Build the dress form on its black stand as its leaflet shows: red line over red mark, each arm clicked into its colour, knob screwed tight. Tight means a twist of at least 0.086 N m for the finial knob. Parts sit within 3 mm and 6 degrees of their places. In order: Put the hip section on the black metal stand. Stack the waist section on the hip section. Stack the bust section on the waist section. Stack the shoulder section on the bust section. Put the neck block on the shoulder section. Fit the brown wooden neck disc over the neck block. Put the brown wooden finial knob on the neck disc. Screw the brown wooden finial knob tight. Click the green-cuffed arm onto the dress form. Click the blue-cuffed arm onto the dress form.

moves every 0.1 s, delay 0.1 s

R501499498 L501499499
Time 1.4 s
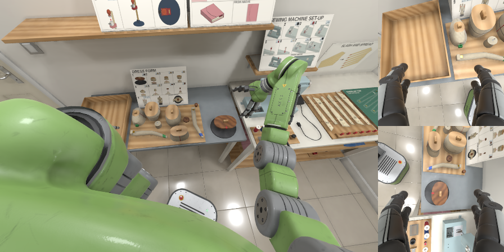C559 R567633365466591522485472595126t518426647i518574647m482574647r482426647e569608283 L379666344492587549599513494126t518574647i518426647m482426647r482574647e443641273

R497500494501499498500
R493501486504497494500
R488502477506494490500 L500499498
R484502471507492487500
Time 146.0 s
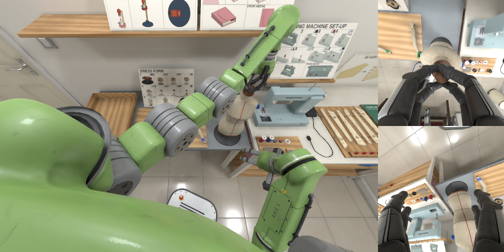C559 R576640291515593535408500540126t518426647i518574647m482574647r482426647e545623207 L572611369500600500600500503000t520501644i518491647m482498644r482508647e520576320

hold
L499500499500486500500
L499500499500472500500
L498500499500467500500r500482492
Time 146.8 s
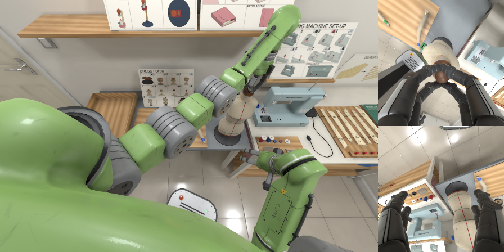C559 R576640291515593535408500540126t518426647i518574647m482574647r482426647e545623207 L572611369500600500586500550000t520505645i518493646m482495645r482506646e520575319

Lt499524502i500478501m500478502r500523501
Lt498522502r500522501
L499501499500500500500t498517501i500493500r500518500
L500501499t498509500r500510500
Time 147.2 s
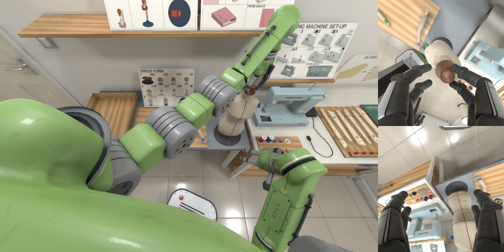C559 R576640291515593535408500540126t518426647i518574647m482574647r482426647e546623207 L572611369500600500586500551041t519530647i518472647m482473647r482528646e520575319

Lt499498500r500499500
Lt500494500r500495500
Lr500494500
hold
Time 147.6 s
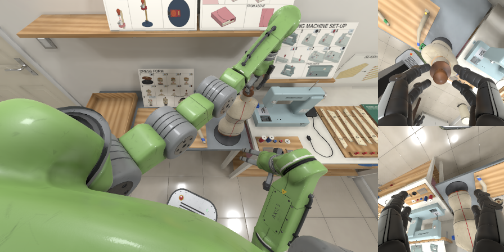C559 R575640291515593535408500540126t518426647i518574647m482574647r482426647e545623207 L572611369500600500586500551043t518530646i518472646m482472647r482531646e519575319

hold
L498488499
L495477501501498499500t500503500i500497500m500497500r500503500
L483477509505489496500
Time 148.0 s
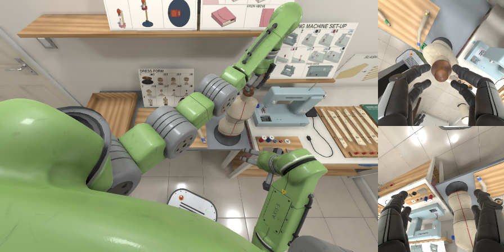C559 R575640291515593535408500540126t518426647i518574647m482574647r482426647e545623207 L572608369500600500586500551042t518529646i518471646m482472647r482529646e520573319

Re500501501 L470486517508480494500i500497500m500497500e477508498
L461491522509476492500
L459495523510474490500
L459499523509473489500
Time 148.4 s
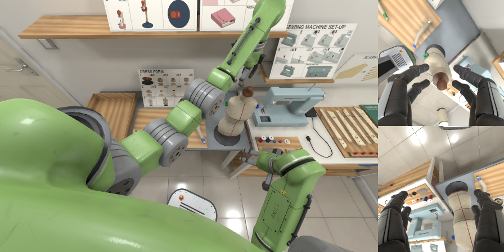C559 R575641291514593535408500540126t518426647i518574647m482574647r482426647e545624207 L560603378509599513567484573047t518532646i518469646m482469647r482532646e511577319

L460500523507473488500
L460502521506473488500
L459505519504473489500
L458509516502473490500
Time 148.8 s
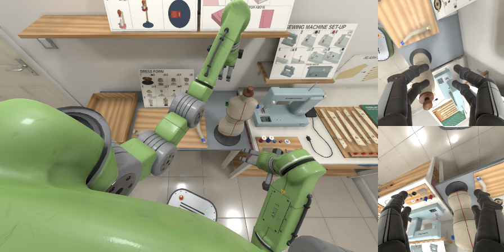C559 R576641291515593535408500540126t518426647i518574647m482574647r482426647e545624207 L543603388518594529528467590048t518532646i518468646m482468647r482532646e499590318

L456512513500472490500
L455516511499471490500
L455518509498472490500
L454521507497472491500
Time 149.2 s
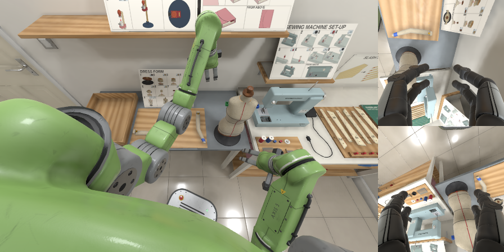C559 R576641291515593535408500540126t518426647i518574647m482574647r482426647e545624207 L524609394518591537483466592048t518532646i518468646m482468647r482532646e488599317

L454523504496471492500
L455525502496471493500
L457526501496472492500
L457527500497471492500
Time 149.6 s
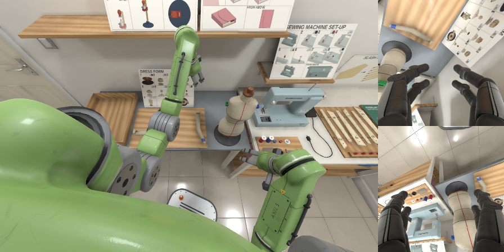C559 R576641291515593535408500540126t518426647i518574647m482574647r482426647e546624207 L505620396513591539442475577048t518532646i518468646m482468647r482532646e478607313

L457528498497471492500
L458528496497471492500
L459529495498472492500
L460531494498472492500
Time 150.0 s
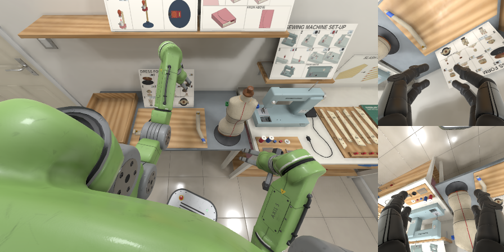C559 R576641291515593535408500540126t518426647i518574647m482574647r482426647e546624207 L486632396508592539412488546048t518532646i518468646m482468647r482532646e470614307

L461531493498471492500
L462532492498471492500
L463533490498471491500
L464533488498472491500
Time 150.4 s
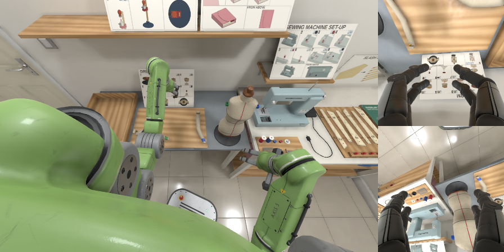C559 R576641291515593535408500540126t518426647i518574647m482574647r482426647e546624207 L469647393503592539400501504048t518532646i518468646m482468647r482532646e463621300

L465533487498472491500
L467534486498472491500
L468535484497472491500
L469535483497471491500
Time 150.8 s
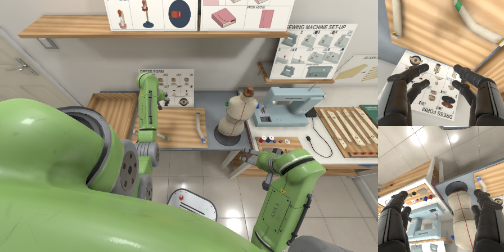C559 R576641291515593535408500540126t518426647i518574647m482574647r482426647e546624208 L454662388500593536409515462048t518532646i518468646m482468647r482532646e459627293

L471536482497471491500
L472537481496472491500
L473536480496472491500
L473536479496472492500
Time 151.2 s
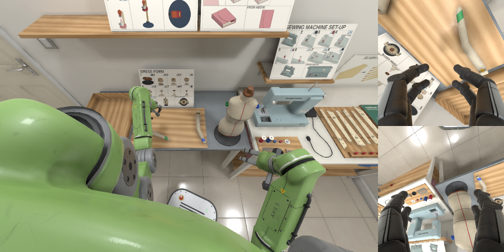C559 R576641291515593535408500540126t518426647i518574647m482574647r482426647e546624208 L441678380500595530436523427048t518532646i518468646m482468647r482532646e456630287

L473536479496472492500
L474536479496471492500
L475536480496472493500
L479534483496477495500
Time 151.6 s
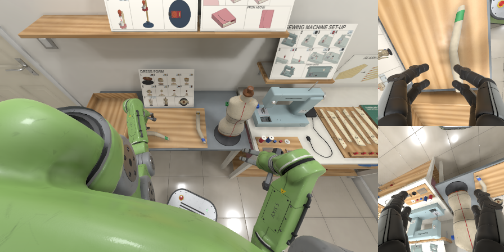C559 R576641291515593535408500540126t518426647i518574647m482574647r482426647e546624208 L430694371500597524476523406048t518532646i518468646m482468647r482532646e454633283

L485529487497483497500
L492519493499491499500
L498510497
hold
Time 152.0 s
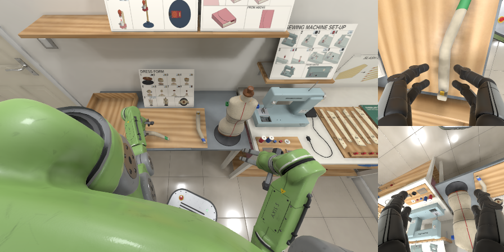C559 R576641291515593535408500540126t518426647i518574647m482574647r482426647e546624208 L424705367500598520497520402048t518532646i518468646m482468647r482532646e452634283

hold
L500499499500500500500
hold
hold
hold
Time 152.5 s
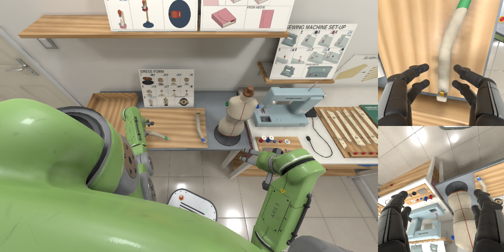C559 R576641291515593535408500540126t518426647i518574647m482574647r482426647e546624208 L424706367500598520497520402048t518532646i518468646m482468647r482532646e452634283

hold
hold
L502499499
hold
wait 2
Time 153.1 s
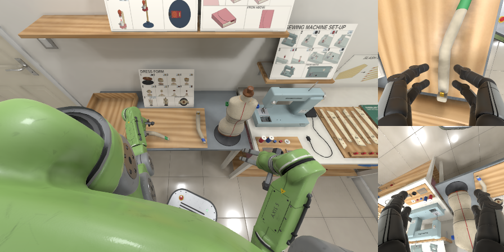C559 R576641291515593534408500540126t518426647i518574647m482574647r482426647e546624208 L425706367500598520497520402048t518532646i518468646m482468647r482532646e452634283

L502509500501501500500
L503520500502501501500
L502524500
L501523499
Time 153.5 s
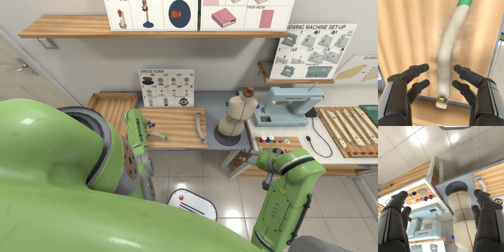C559 R576641291515593535408500540126t518426647i518574647m482574647r482426647e546624208 L425711367499598522496522402048t518532646i518468646m482468647r482532646e453635283

L500519499
L500513499
L500505499
hold
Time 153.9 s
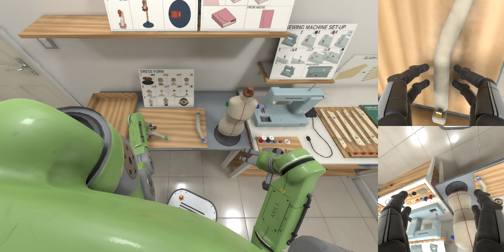C559 R576641291515593534408500540126t518426647i518574647m482574647r482426647e546624208 L425719367499598522496522402048t518532646i518468646m482468647r482532646e452636284

hold
Lt500498500i500503500m500503500r500498500
Lt500496500i500505500m500505500r500496500
Lt500496500
Lt500496500i500505500m500505500r500496500
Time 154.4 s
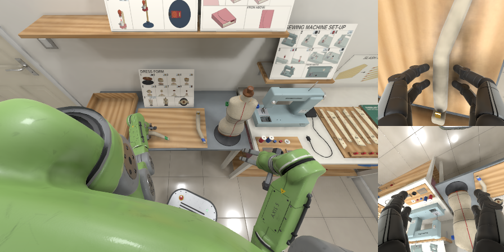C559 R576641291515593535408500540126t518426647i518574647m482574647r482426647e546624208 L425719367499598522496522402044t518530646i518470646m482470647r482531646e452637284

Lt500496500i500505500m500505500r500496500
Lt500496500i500505500m500505500r500496500
Lt500496500i500505500m500505500r500496500
Lt500496500i500505500m500502500r500496500
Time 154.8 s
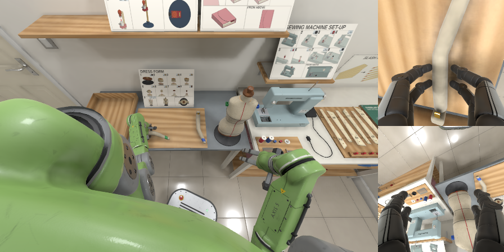C559 R576641291515593534408500540126t518426647i518574647m482574647r482426647e546624208 L425719367499598522496522403033t518526646i518476646m482476647r482526646e452637284

Lt500496500i500505500m500499500r500496500
Lt500501500i500501500r500499500
Lt500490497i500514495m500516495r500486496
Lt500480492i500529486m500531487r500472488
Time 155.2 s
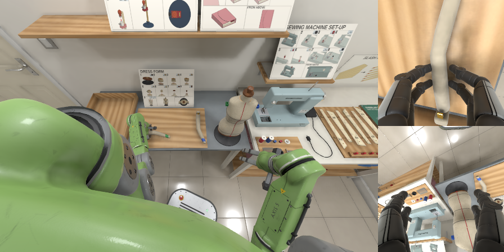C559 R576641291515593535408500540126t518426647i518574647m482574647r482426647e546624208 L425719367499598522496522403028t518523647i518479647m482476647r482523646e452637284

Lt500472487i500539478m500540479r500462480
Li500537479m500538480
Li500536480
hold
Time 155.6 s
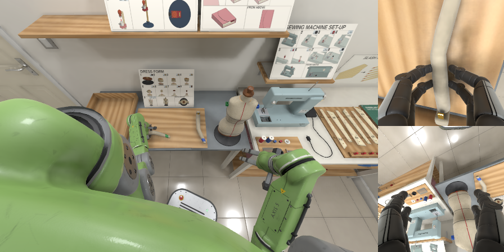C559 R576641291515593534408500540126t518426647i518574647m482574647r482426647e546624208 L425719367499598522496522402024t518521646i518481646m482480646r482521646e452637284

hold
R491498508498496500500t500505500i500495500m500495500r500505500 L500489500
R481496519496491500500t500511500i500489500m500489500r500511500 L503477500501501500500
R474494529495488499500t500512500i500489500m500489500r500512500 L515469502506505505500
R470493536495485499500t500510500i500489500m500489500r500511500 L529467504512510510500
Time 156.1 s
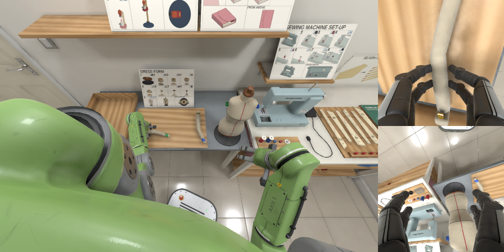C559 R572641296513594532406501534122t518431647i518569647m482569647r482431647e548622212 L426714368499597523496523403024t518521646i518481646m482480646r482521646e453636283

R469493540495484499500t500507500i500489500m500489500r500511500 L538468505515513513500
R470494541496484498500t500505500i500489500m500489500r500511500 L542469506516515515500
R469494541496483498500t500505500i500489500m500489500r500511500 L544471505517515517500
R467494540496483498500t500506500i500489500m500489500r500511500 L545473503516514518500
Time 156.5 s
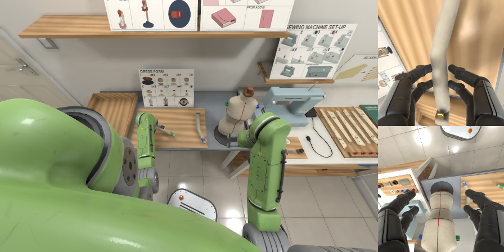C559 R558638312509596526401506512096t518443647i518555647m482555647r482446647e551617229 L440700371488590542473538412024t518521646i518481646m482480646r482521646e459637268

R466494540497483499500t500507500i500489500m500489500r500511500 L546476501516513519500
R465494539497484499500t500508500i500489500m500489500r500511500 L547478500515512520500
R465495537495484499500t500509500i500489500m500489500r500511500 L548479498515511521500
R465495536493484498500t500509500i500490500m500490500r500510500 L549479496515511521500
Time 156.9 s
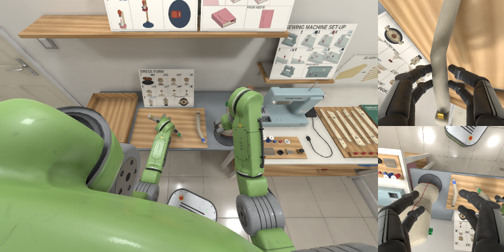C559 R544636330506598521401509487076t518450647i518542647m482542647r482458647e548610249 L459689372474572564446544429024t518521646i518481646m482480646r482521646e459638257

R466496535492485498500t500509500i500495500m500495500r500505500 L549480494514510521500
R468496533491486498500t500509500i500496500m500496500r500504500 L549482492513509522500
R470496530489487498500t500500499i500497499m500497499r500503499 L550483490513507523500
R471496528488487498500t500510498i500481496m500481496r500519496 L549485488513506524500
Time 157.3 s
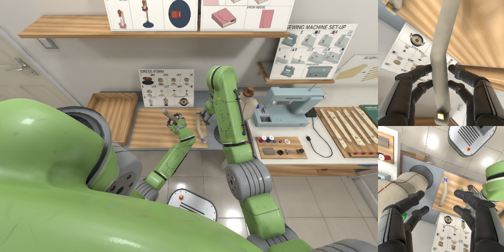C559 R529635345507599508407509464057t518461647i518534647m482534647r482466647e541599269 L480680371465547581423536446024t518521646i518481646m482480646r482521646e457640257

R473497526488488498500t500503500i500499500m500499500r500501500 L548487485513505524500
R474498525489489498500t500505500 L547490483512503524500
R477501521491491499500t500501501 L544493483510502522500
R482505517492492500500 L538494485509501519500
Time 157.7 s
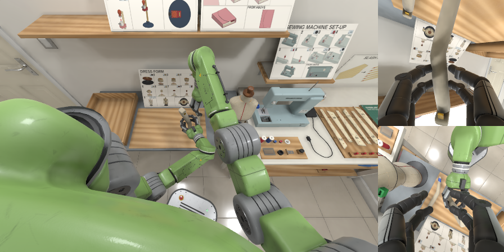C559 R517634356511599490416504447045t518467646i518528646m482528646r482473646e531583288 L500674365459518590411515457024t518521646i518481646m482480646r482521646e465641265

R491507509496495501500 L526496488506501513500
R497505502 L514498493503500507500
R501504499
hold
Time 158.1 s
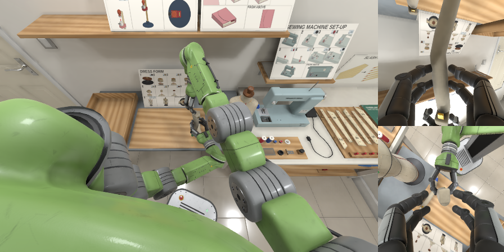C559 R511637360513598482420500440047t518468647i518531647m482531647r482469647e527577297 L512672360458501591409500458024t518521646i518481646m482480646r482521646e475641269

R501500498
R500499499500500500500 L500499499
R501499499
hold
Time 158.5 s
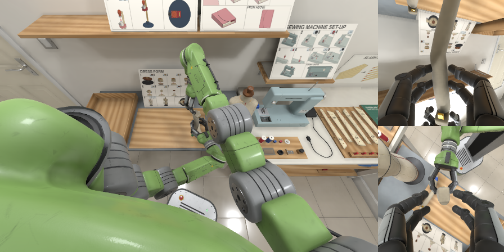C559 R511637361512598483420500440047t518468647i518531647m482531647r482469647e527577297 L512671360458501591409500458024t518521646i518481646m482480646r482521646e475641270

hold
hold
hold
R500499497
R500499497
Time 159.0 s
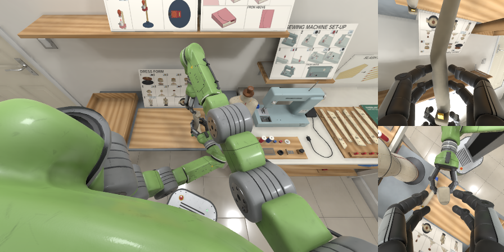C559 R511637361512598483420500440047t518468647i518531647m482531647r482469647e527577297 L512671360458501591409500458024t518521646i518481646m482480646r482521646e475641269

R500499497
hold
hold
hold
B501506500
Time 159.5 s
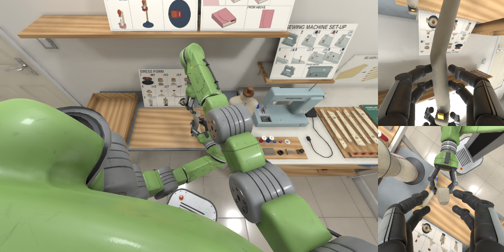C559 R511637360512598483420500440047t518468647i518531647m482531647r482469647e527578297 L512671360458501591409500458024t518521646i518481646m482480646r482521646e475641269

B503516500
B505529500
L496501502500500500500 B507539500
B508547499
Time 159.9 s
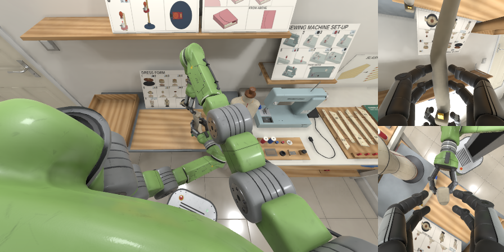C559 R510637361512598483420499440047t518468647i518531647m482531647r482469647e524578299 L511671361458500591409500458024t518521646i518481646m482480646r482521646e473641271

B509551499
B509551500
B508548500
B507542500
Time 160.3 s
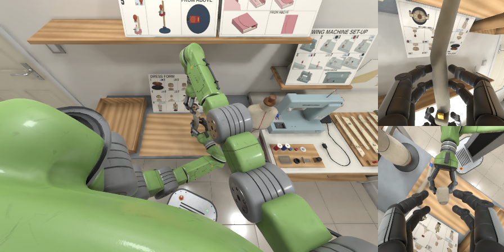C559 R512637360513598483420500440047t518468647i518531647m482531647r482469647e528577296 L513672360458501591409500458024t518521646i518481646m482480646r482521646e477641269

B506533500
B504521500
B502510500
hold
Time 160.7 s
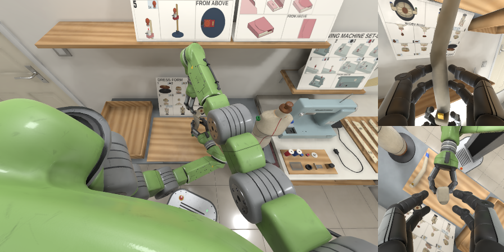C559 R512637360513598483420500440047t518468647i518531647m482531647r482469647e529578296 L513672359458501591409500458024t518521646i518481646m482480646r482521646e478641268

hold
hold
hold
hold
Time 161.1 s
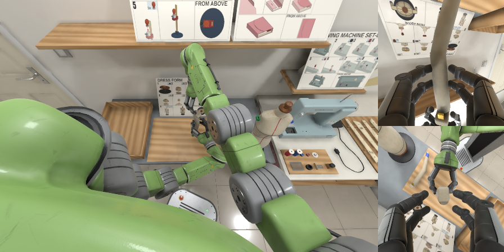C559 R511637360512598483420500440047t518468647i518531647m482531647r482469647e526578297 L512671360458500591409500458024t518521646i518481646m482480646r482521646e475641270

hold
hold
hold
hold
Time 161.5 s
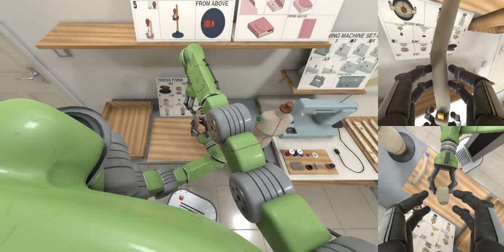C559 R511637360512598483420500440047t518468647i518531647m482531647r482469647e527577297 L512672360458500591409500458024t518521646i518481646m482480646r482521646e476641269

R498504495502499495500
R494511493504498491500
R496516493504498492500
R500517495
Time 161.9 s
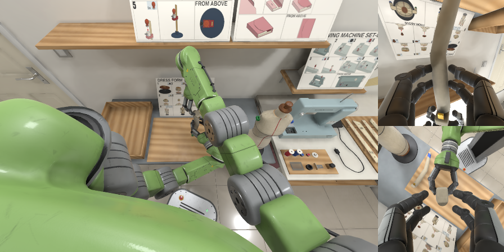C559 R510639359519597486421506439047t518468647i518531647m482531647r482469647e524580295 L512671360458500591409500458024t518521646i518481646m482480646r482521646e475641270

R503514496501499499500
R504510497
R503505498
hold
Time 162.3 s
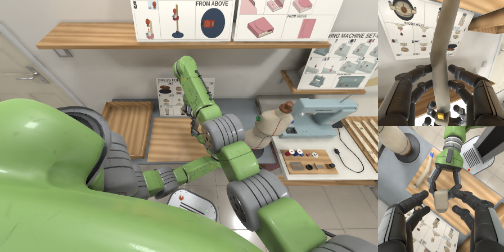C559 R511646358523597488422511438047t518468647i518532647m482531647r482469647e524585293 L512672360458500591409500458024t518521646i518481646m482480646r482521646e476641270

hold
Rt500503500i500497500m500497500r500503500
Rt500505500i500495500m500495500r500505500
Rt500505500i500495500m500495500r500505500
